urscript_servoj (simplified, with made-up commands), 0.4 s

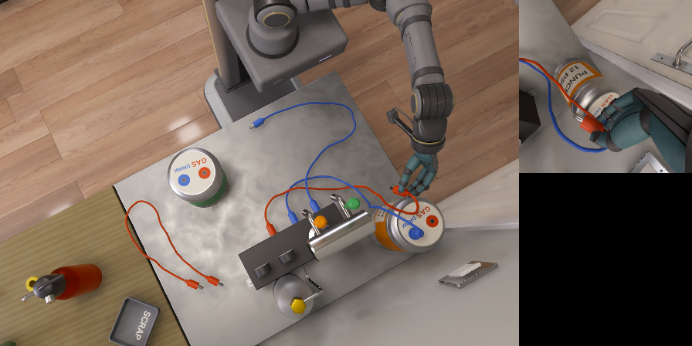R joints -67 74 -103 89 -98 -60 67, 603 45 271, 45 -74 -50, 51 67 -54, 12, tips 13 26 104, 18 53 105, 4 49 105. Torso joints 549. Base. Camera 553 -296 1146, -15 8 -99, 46 89 0
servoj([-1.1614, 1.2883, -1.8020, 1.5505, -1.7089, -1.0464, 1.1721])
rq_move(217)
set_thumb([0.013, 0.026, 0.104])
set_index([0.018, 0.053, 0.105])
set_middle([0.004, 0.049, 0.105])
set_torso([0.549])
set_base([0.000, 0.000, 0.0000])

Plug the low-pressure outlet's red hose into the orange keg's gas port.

servoj([-1.1274, 1.4295, -1.8360, 1.4157, -1.6661, -0.8264, 1.5926])
rq_move(255)
set_thumb([0.015, 0.039, 0.101])
set_index([0.017, 0.045, 0.103])
set_middle([0.004, 0.046, 0.103])
